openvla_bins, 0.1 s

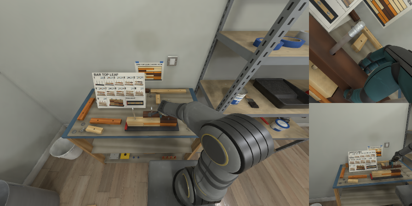R 41 73 700, 2 68 74, -1 -74 68, 35, tips 13 15 104, 18 62 105, 3 62 105. Base. Head 0 47. Camera 712, 0 -68 -73

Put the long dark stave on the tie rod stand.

128 131 131 128 128 128 63 128 128 128 128 128 128 128 128 128 128 128 128 128 128
